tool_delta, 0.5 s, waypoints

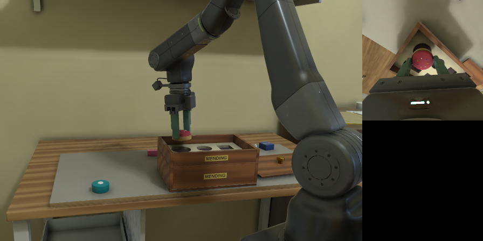R 12 268 1018, 8 100 -5, 50 0 87, 58. Base. Camera 421, 1 22 98, 100 -4 0

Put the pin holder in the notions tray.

R502499520500501500490 B500500500
